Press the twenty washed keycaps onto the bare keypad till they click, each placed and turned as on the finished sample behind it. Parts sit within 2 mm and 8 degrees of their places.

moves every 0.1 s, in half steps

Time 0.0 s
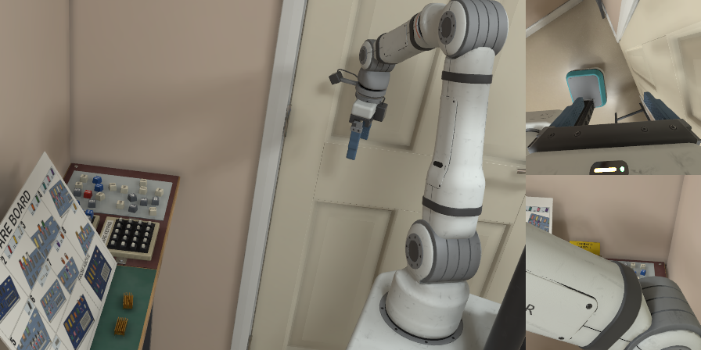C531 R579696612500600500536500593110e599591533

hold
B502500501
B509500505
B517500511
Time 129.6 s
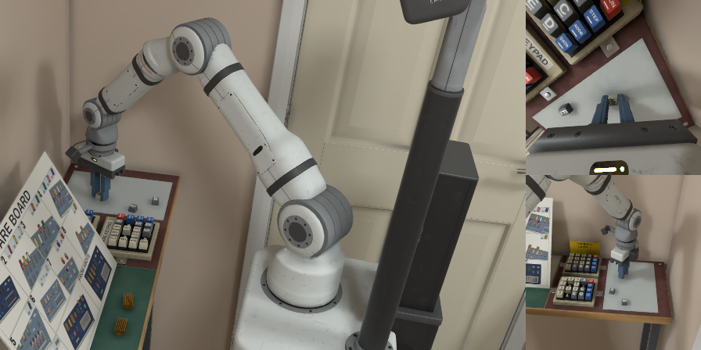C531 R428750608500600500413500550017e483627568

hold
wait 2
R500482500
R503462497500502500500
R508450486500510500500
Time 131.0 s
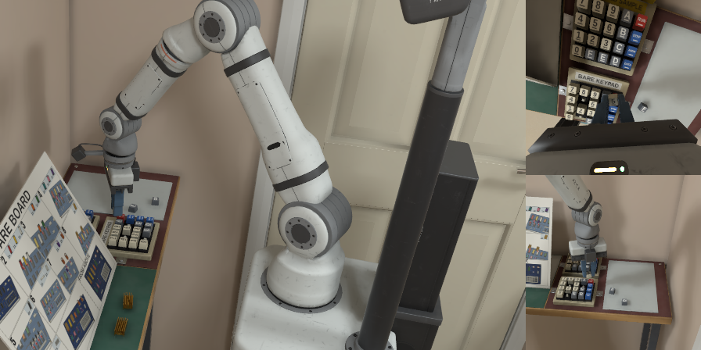C531 R445738577499600500472500596017e495606548

R537502427499550498500
R525506447500536500500
R517510469500522500500
R508508486498510499500
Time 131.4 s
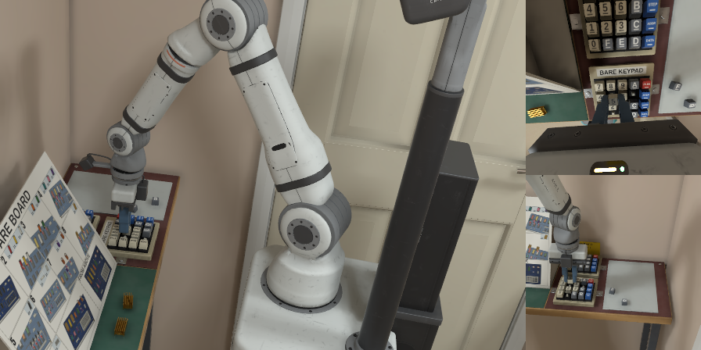C531 R451740565500600500500500600017e498603543

hold
hold
hold
R499508502
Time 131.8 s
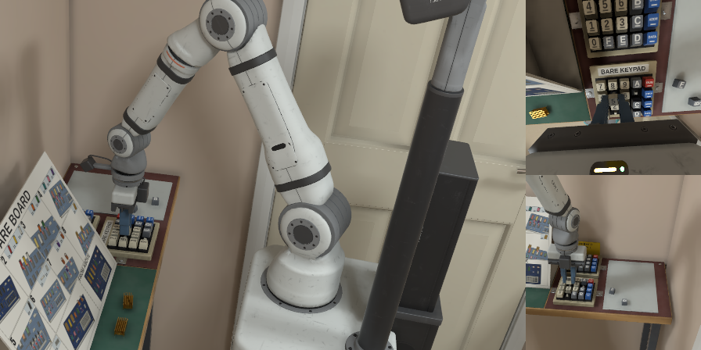C531 R451740564500600500501500600017e497603543

R499516502
R500512500
R500504500500500500510
R500502500500500500504
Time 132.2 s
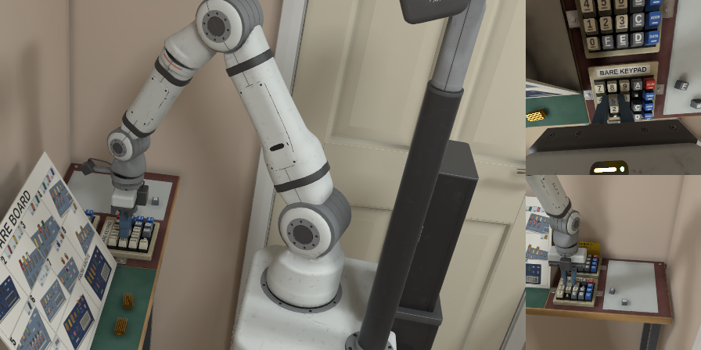C531 R451742564500600500501500600017e496604543

hold
hold
R500500500
R500492500
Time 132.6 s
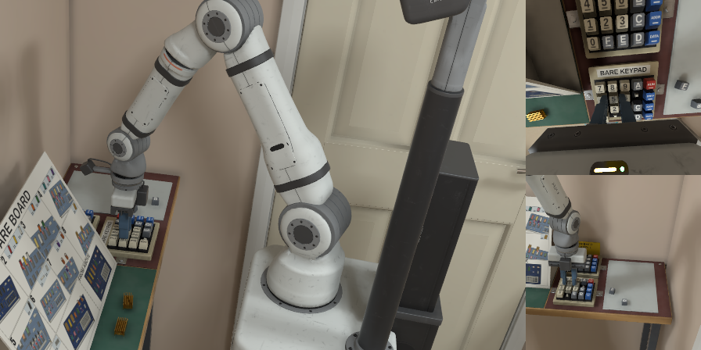C531 R451742564500600500501500600021e496604543

R500486500
R500488500
hold
hold
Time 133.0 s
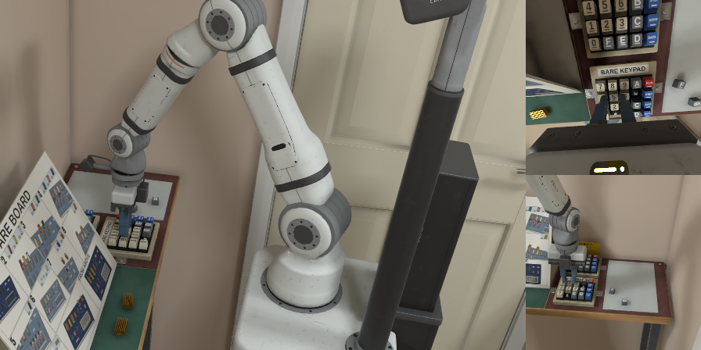C531 R451740564500600500501500600021e497603543

hold
R502498501500500500486
hold
R500500500
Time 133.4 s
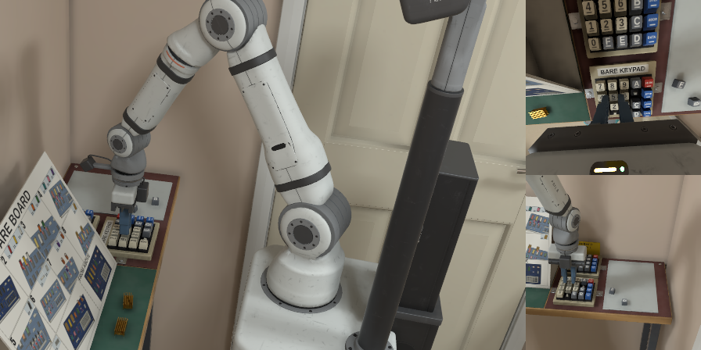C531 R451740564500600500501500600012e497603543

hold
hold
hold
R500502500
R502510501
